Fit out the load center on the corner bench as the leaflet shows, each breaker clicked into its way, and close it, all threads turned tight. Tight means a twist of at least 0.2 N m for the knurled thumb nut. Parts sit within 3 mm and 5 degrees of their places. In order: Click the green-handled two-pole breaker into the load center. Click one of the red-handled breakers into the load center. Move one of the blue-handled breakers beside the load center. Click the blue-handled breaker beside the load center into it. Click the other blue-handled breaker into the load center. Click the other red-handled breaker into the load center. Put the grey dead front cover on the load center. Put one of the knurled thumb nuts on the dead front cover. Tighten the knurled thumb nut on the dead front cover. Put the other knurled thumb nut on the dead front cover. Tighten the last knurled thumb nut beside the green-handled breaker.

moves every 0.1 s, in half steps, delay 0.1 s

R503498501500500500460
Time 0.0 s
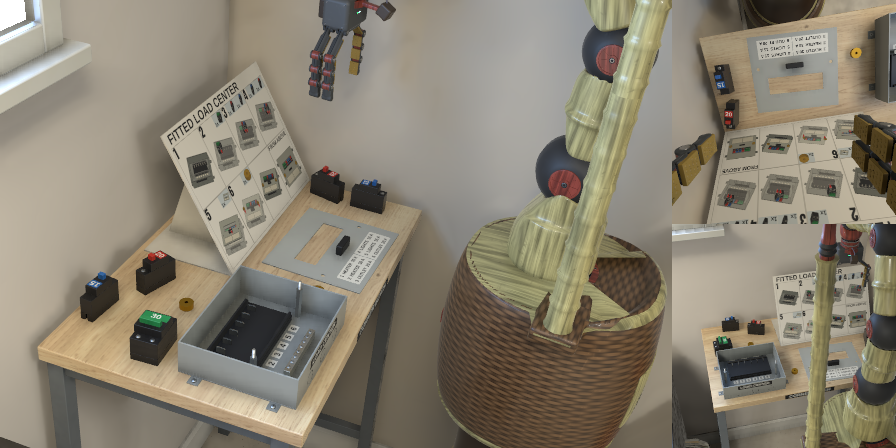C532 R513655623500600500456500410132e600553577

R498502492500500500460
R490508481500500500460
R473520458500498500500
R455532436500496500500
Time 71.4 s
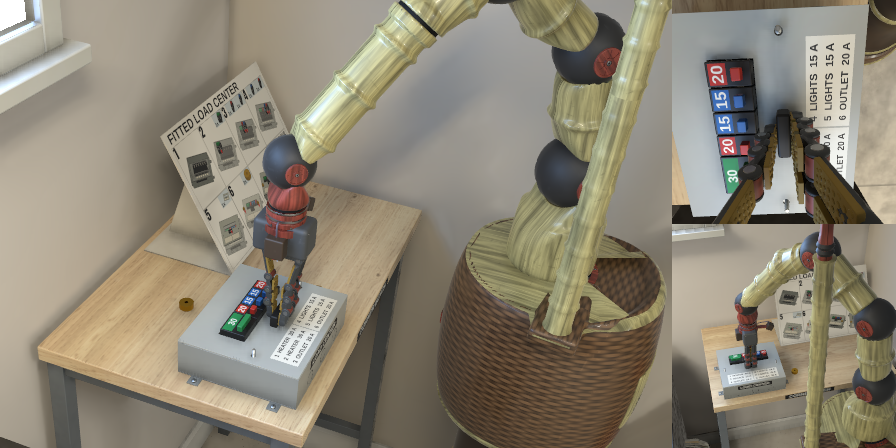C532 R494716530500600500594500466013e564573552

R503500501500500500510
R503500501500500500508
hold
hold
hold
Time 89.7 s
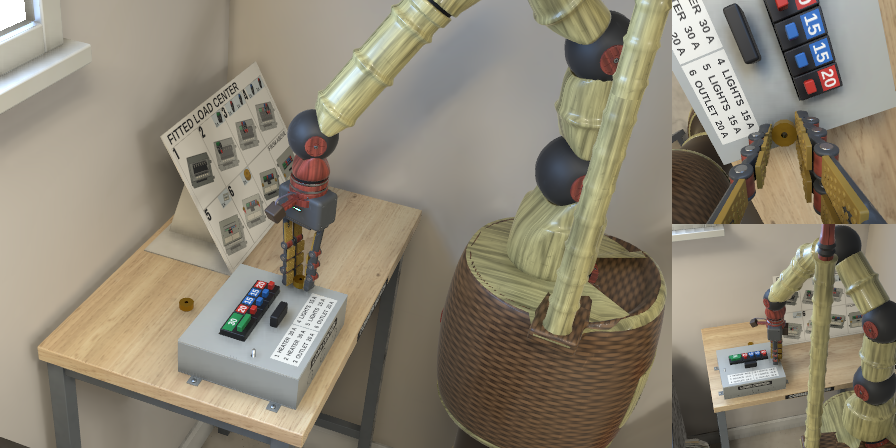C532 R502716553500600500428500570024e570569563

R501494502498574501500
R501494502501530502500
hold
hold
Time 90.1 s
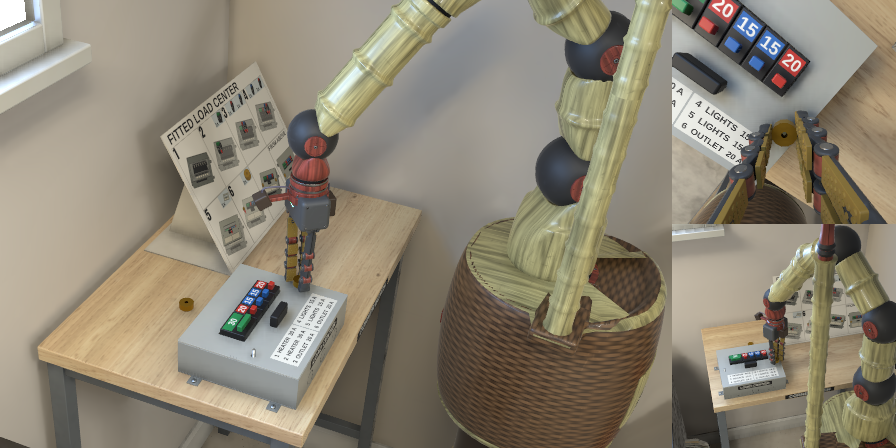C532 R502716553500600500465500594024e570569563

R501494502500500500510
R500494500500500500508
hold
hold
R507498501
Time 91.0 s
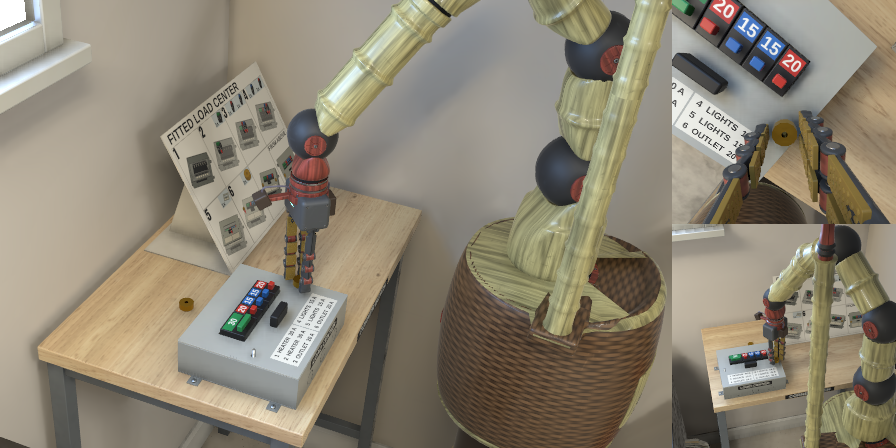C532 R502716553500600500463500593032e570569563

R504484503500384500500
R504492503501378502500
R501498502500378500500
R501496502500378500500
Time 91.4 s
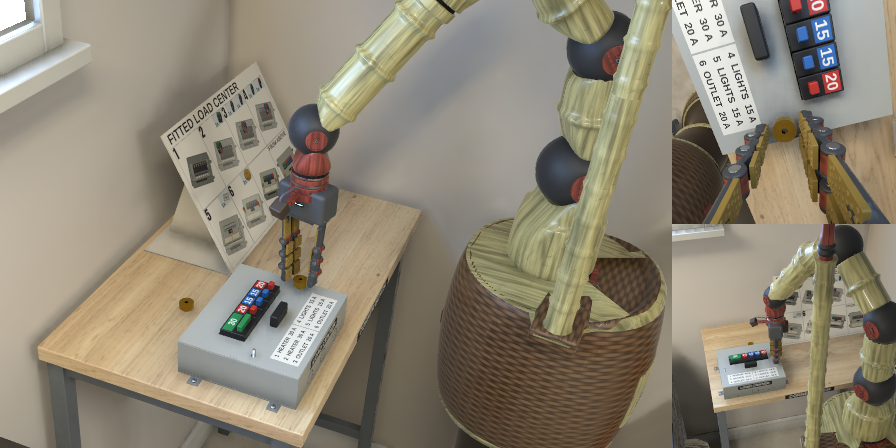C532 R502714553500600500410500543032e572568563

R503496501500378500500
R503496501500378500500
R503496501500378500500
R503496501500378500500
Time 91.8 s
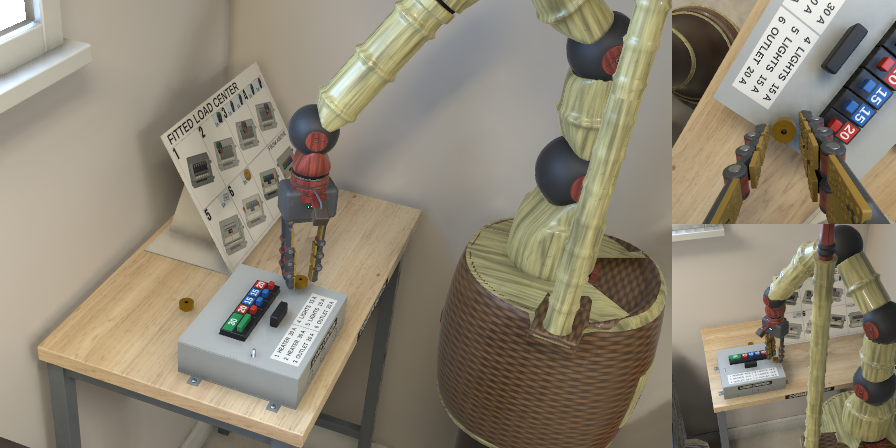C532 R502714553500600500409500459032e572568563

R503498501500378500500
R503498501500378500500
R503496501500378500500
R503496501500378500500
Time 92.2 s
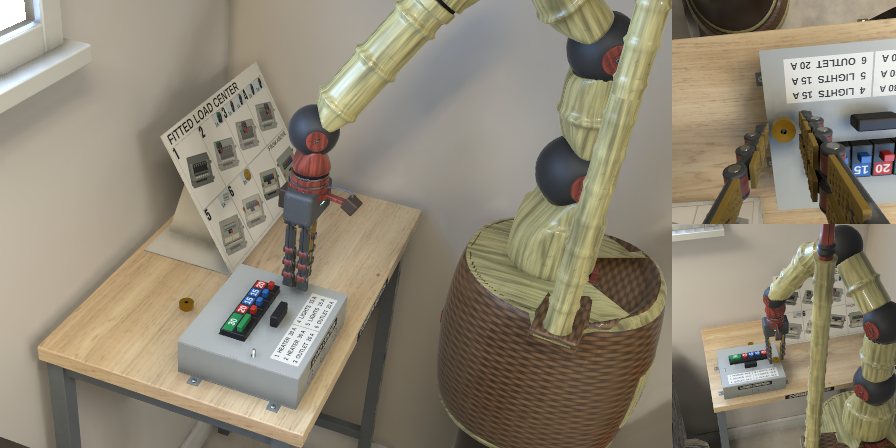C532 R502714553500600500473500404032e572568563

R503496501500378500500
R503498501500378500500
R503496501500378500500
R503496501500376500500
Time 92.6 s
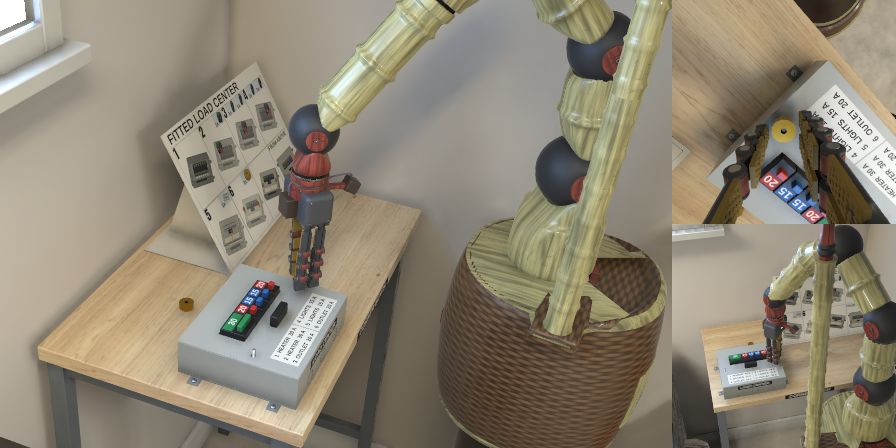C532 R502714553500600500556500417032e572568563

R503496501500376500500
R503498501500378500500
R503496501500378500500
R503498501500378500500
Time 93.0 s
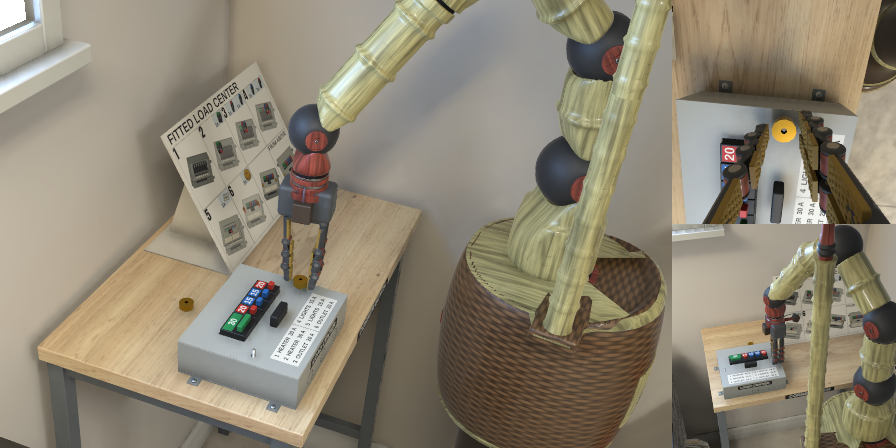C532 R502714553500600500600500490032e572568563

R503504501500378500500
R503512501500386500500
R503510501500426500500
hold
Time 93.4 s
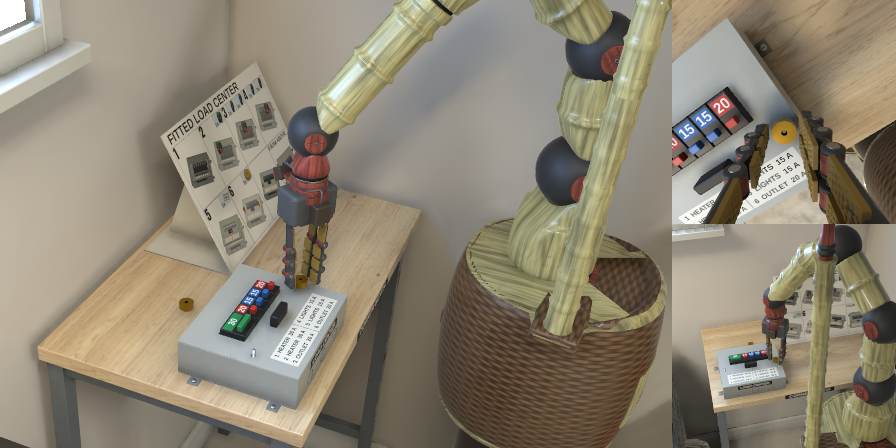C532 R502715553500600500573500569032e571569563

hold
R505496502498500501500
hold
hold
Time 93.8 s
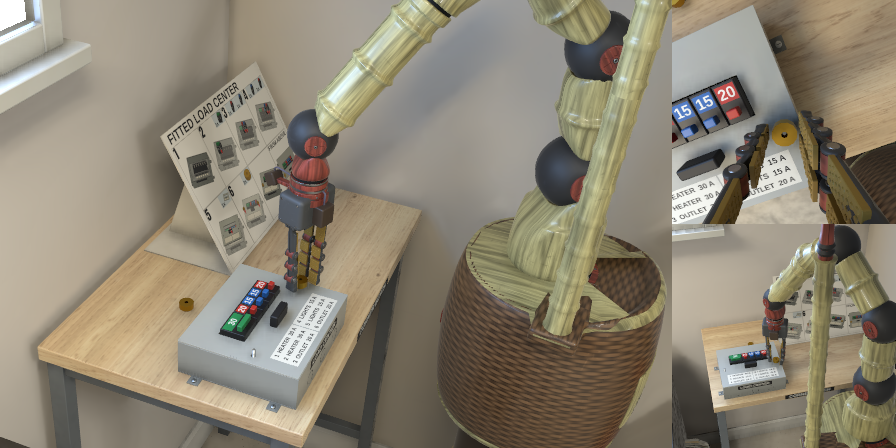C532 R502716553500600500563500578032e570569563

R501498502500500500488
hold
hold
R503496501
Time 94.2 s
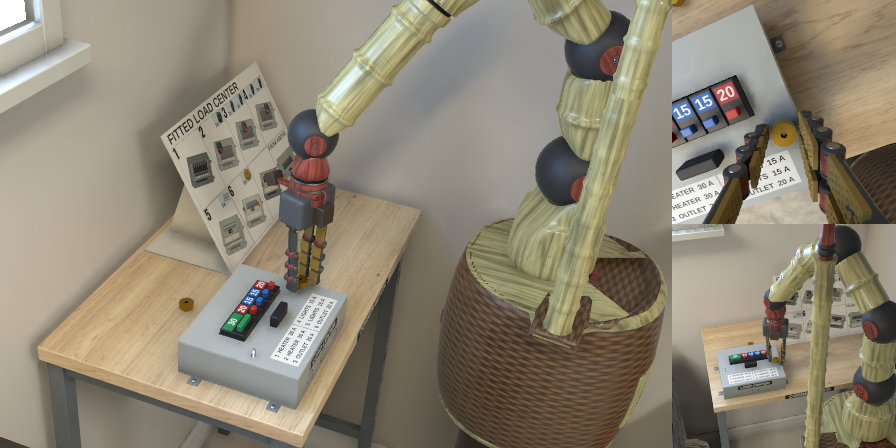C532 R502716553500600500563500578032e570569563

hold
hold
hold
hold
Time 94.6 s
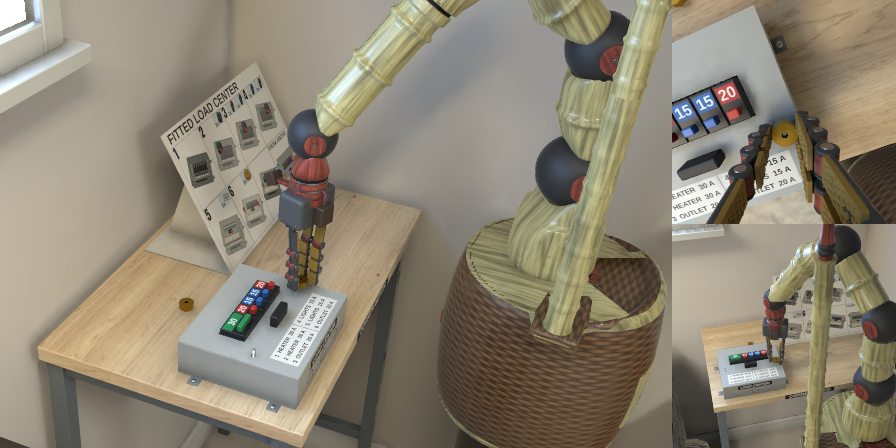C532 R502716553500600500563500578025e570569563

R503496501500500500495
hold
R503496501500508500500
R503496501500550500500
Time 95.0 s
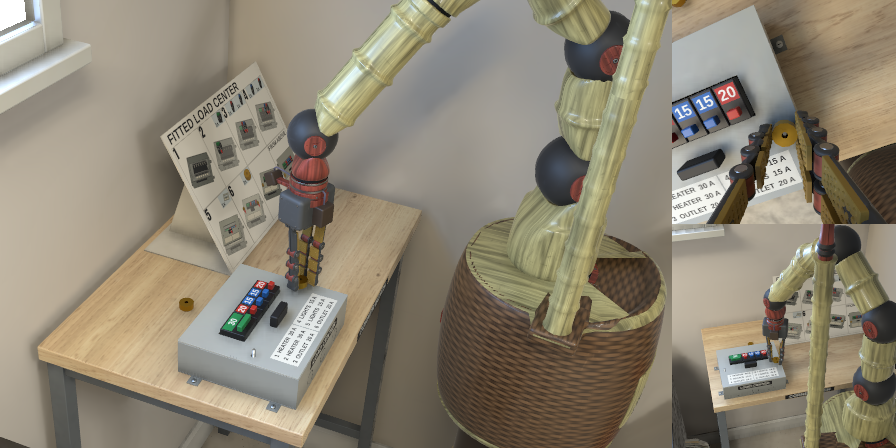C532 R502716553500600500563500577024e570569563

R503496501500594500500
R504496500500616500500
R504496500500620500500
R504496500500622500500
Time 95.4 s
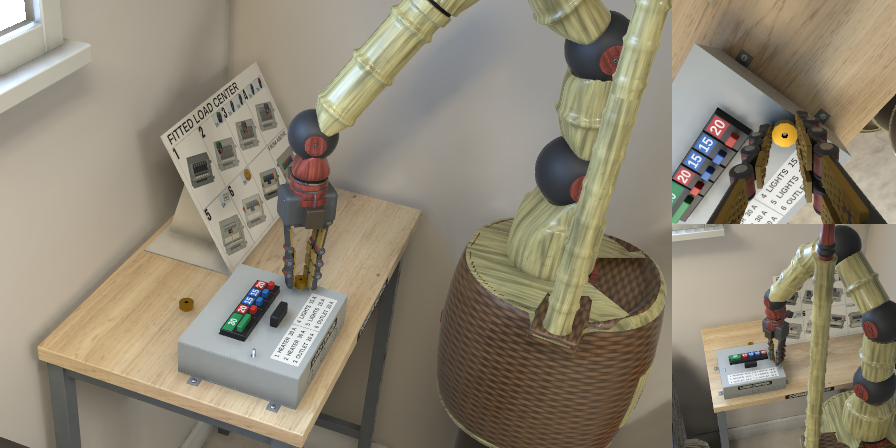C532 R502716553500600500597500523024e570569563

R504496500500624500500
R504496500500624500500
R504496500500622500500
R504496500500622500500
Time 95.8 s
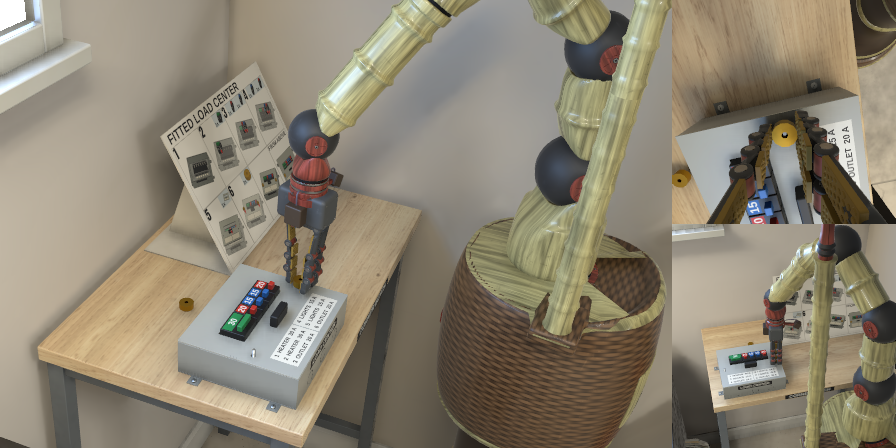C532 R502716554500600500580500440024e571569563

R504496498500622500500
R504496498500622500500
R502496499500622500500
R502496499500622500500
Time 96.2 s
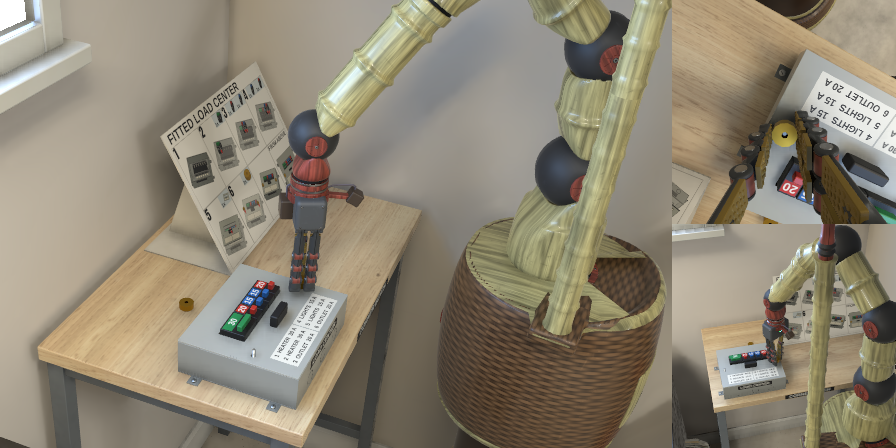C532 R502716554500600500506500400024e570569562

R502496499500622500500
R502496499500622500500
R502496499500624500500
R502496499500624500500
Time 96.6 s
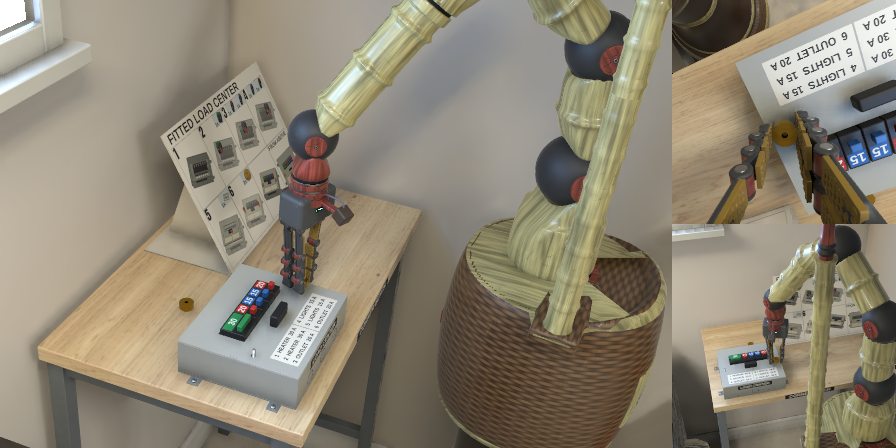C532 R502716554500600500428500431024e570569563

R502496499501622502500
R502496499501622502500
R503494501500622500500
R501494502498622501500
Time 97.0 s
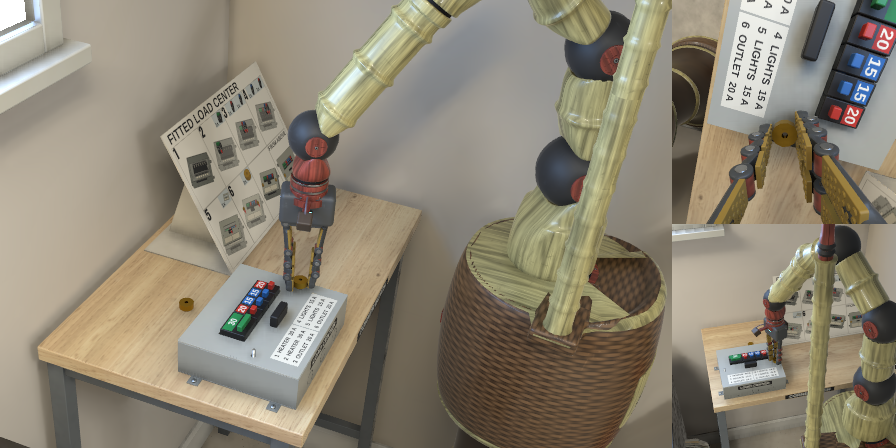C532 R502716553500600500401500512024e570569562

R503494501499622503500
R503494501501622502500
R503494501500614500500
R503494501500574500500
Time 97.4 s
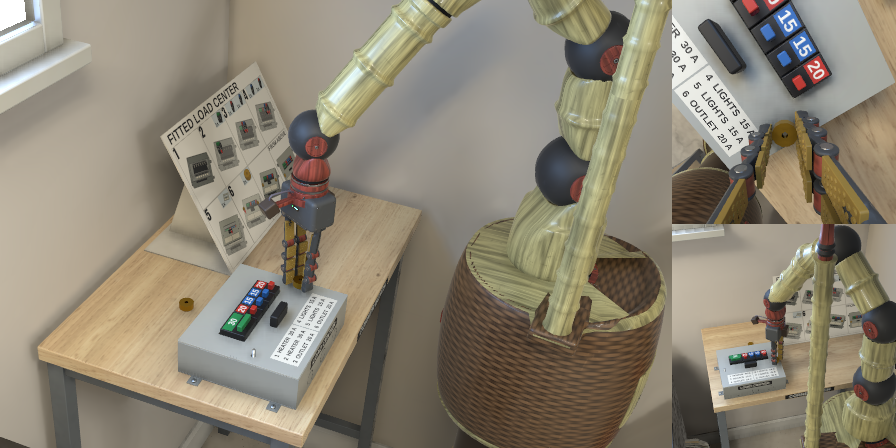C532 R502716553500600500444500583024e570569563

R503494501500530500500
R504494503500506500500
hold
R504494503500500500510
R503494501500500500508
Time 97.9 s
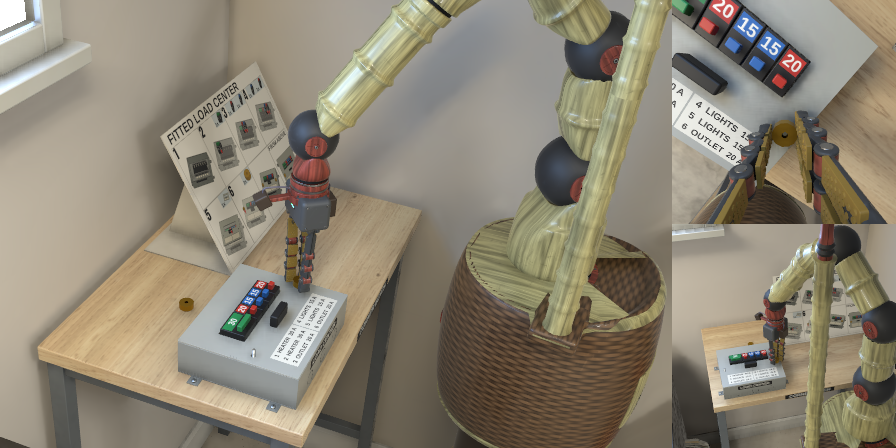C532 R502716553500600500465500594024e570569563

hold
hold
hold
hold
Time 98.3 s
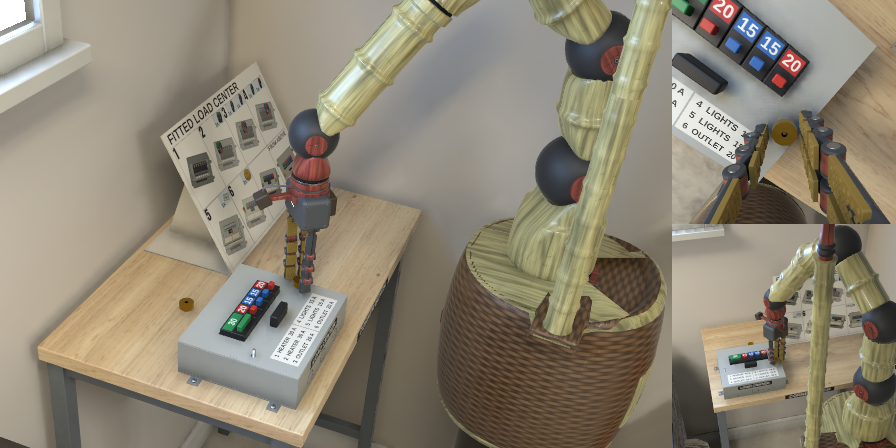C532 R502716553500600500465500594035e571569563

R503496501500492500500
R503490501500452500500
R504484503500408500500
R504484503500386500500
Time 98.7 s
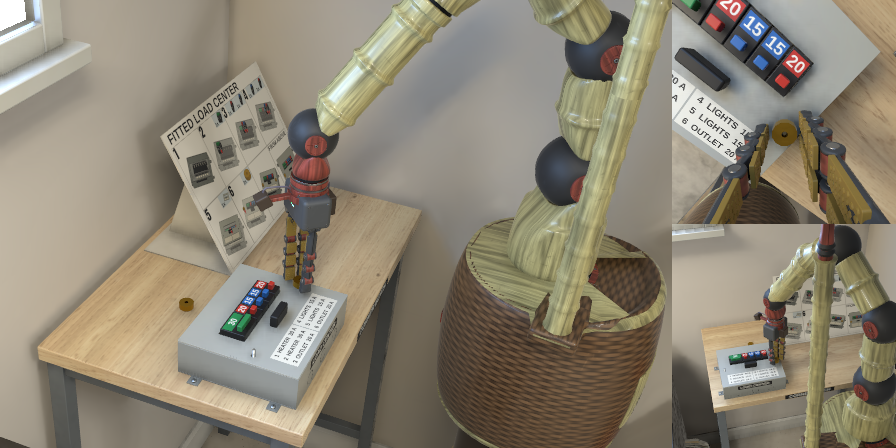C532 R502716553500600500453500588032e571568563

R503492501500380500500
R503496501500380500500
R501498502500380500500
R503496501500380500500
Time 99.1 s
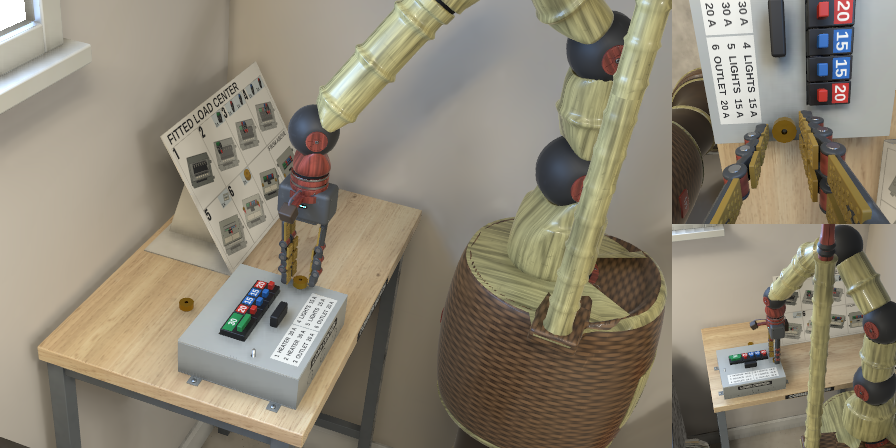C532 R502714553500600500403500524032e572568563

R503496501500380500500
R503496501500380500500
R503496501500380500500
R503496501500380500500
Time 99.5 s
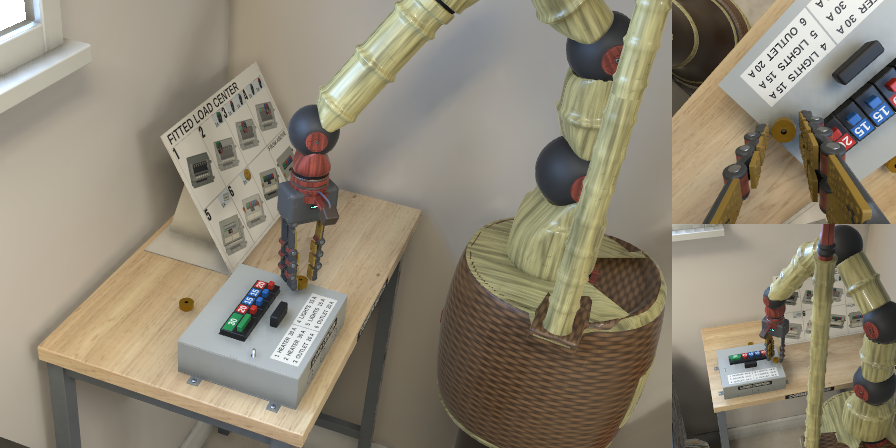C532 R502714553500600500418500443032e572568563

R503498501500380500500
R503498501500380500500
R503498501500380500500
R503496501500380500500
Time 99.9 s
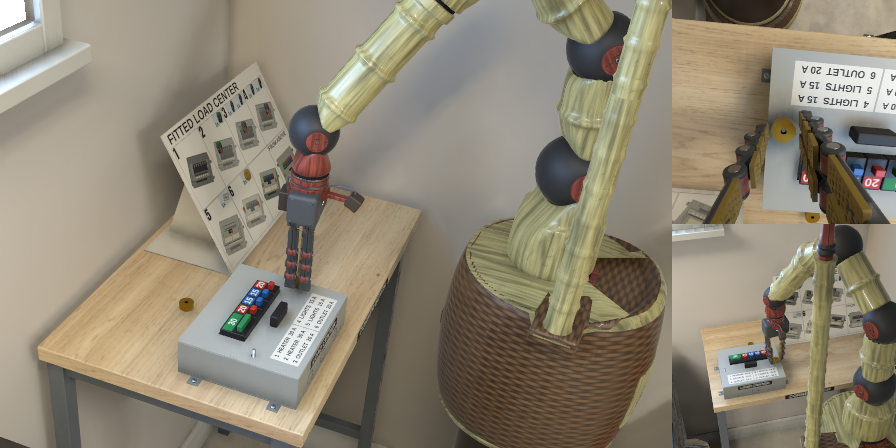C532 R502714553500600500490500401032e572568563

R503496501500380500500
R504496503500380500500
R503496501500380500500
R503496501500380500500
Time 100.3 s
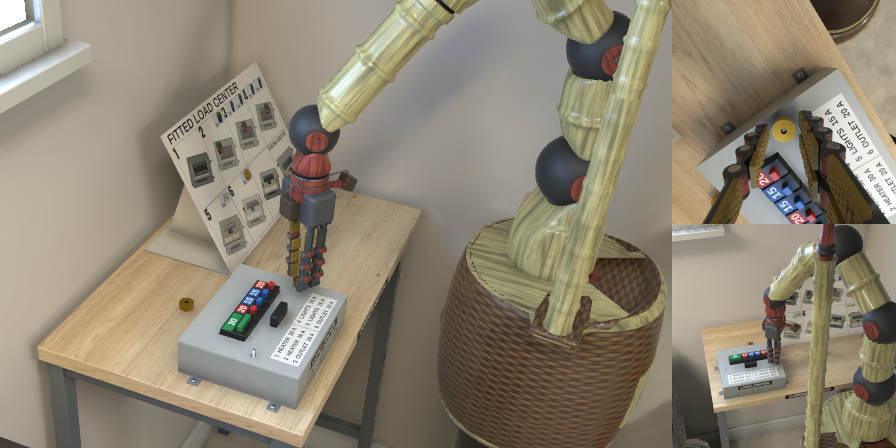C532 R502714553500600500568500427032e572568563

R503498501500380500500
R503506501500380500500
R503512501500388500500
R503510501500428500500
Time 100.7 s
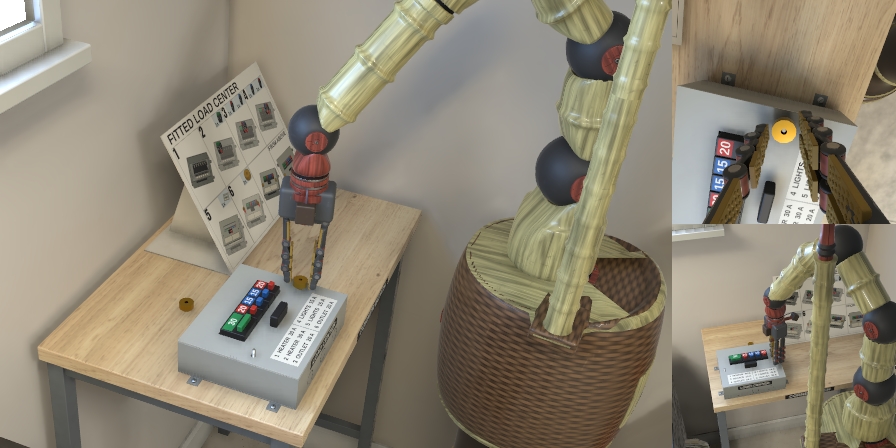C532 R502715553500600500600500504032e571568563

R503502501500472500500
hold
hold
hold
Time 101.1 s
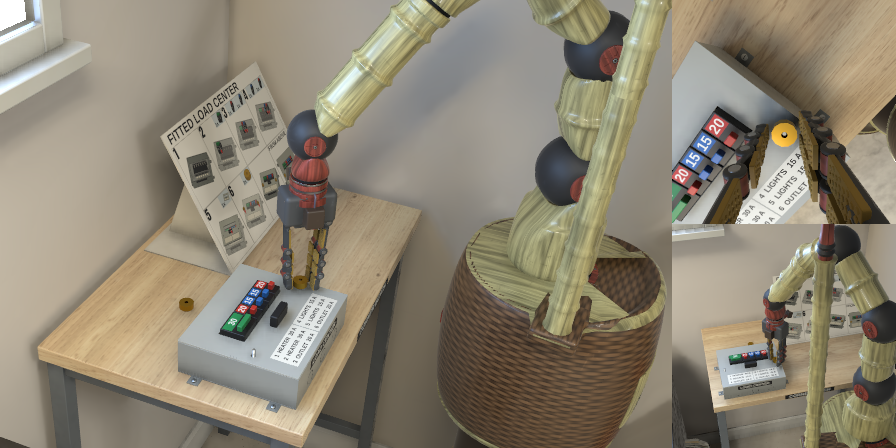C532 R502716553500600500593500536032e570569563

hold
R503498501500500500488
hold
hold
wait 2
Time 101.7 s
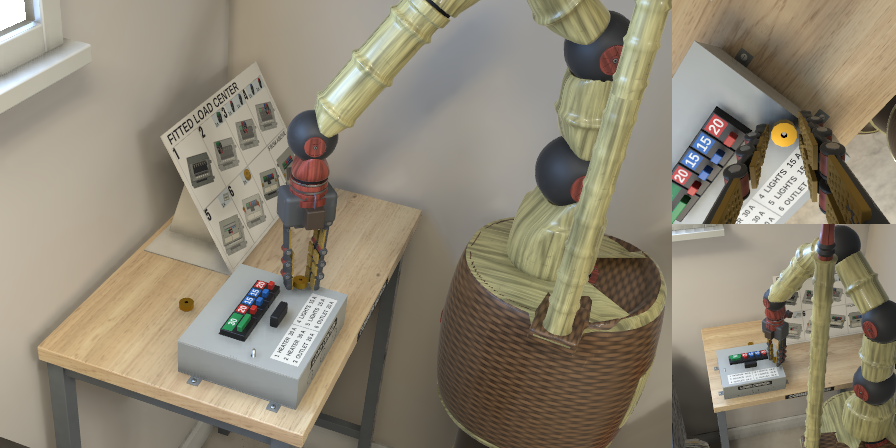C532 R502716553500600500594500535030e570569563

hold
hold
hold
R504496503500526500495
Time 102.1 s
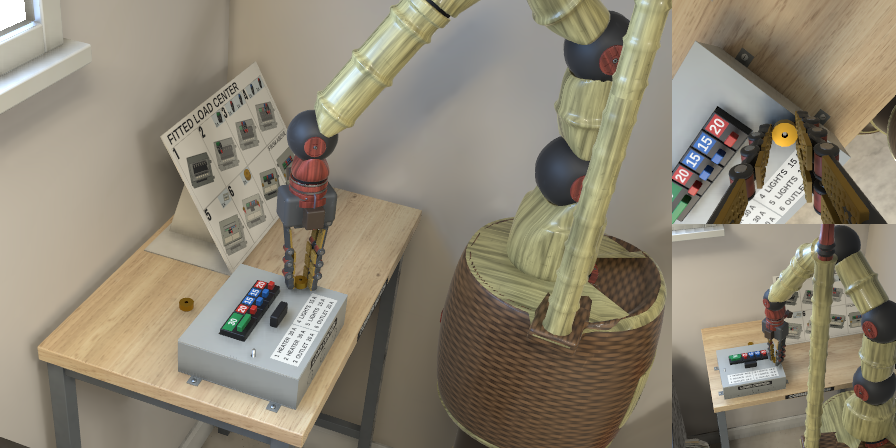C532 R502716553500600500594500535025e570569563

R504496503500570500500
R504496503500606500500
R505496502500618500500
R504496500500620500500
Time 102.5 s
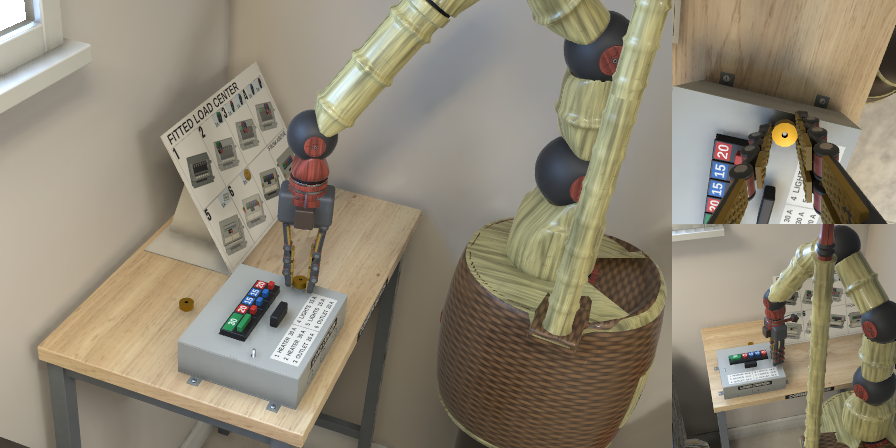C532 R502716553500600500599500483024e570569563

R504496500500622500500
R504496500500622500500
R504496500500620500500
R504496500500620500500
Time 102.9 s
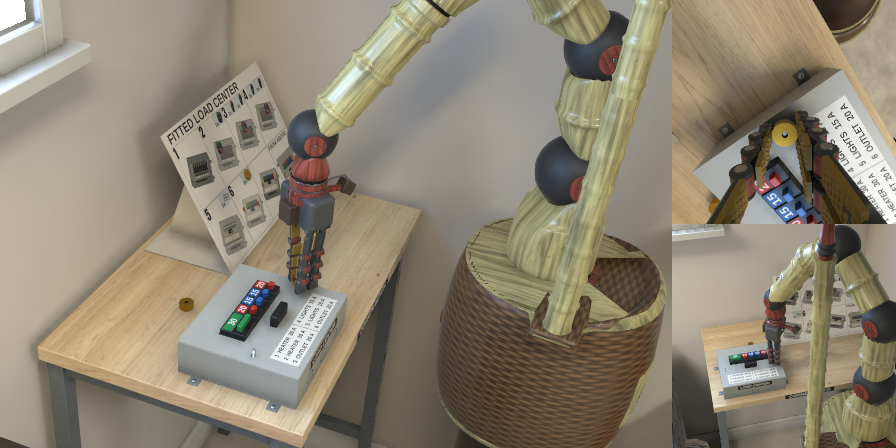C532 R502717554500600500552500415024e570569563

R504496500500622500500
R504496500500622500500
R504496498500620500500
R502496499500620500500
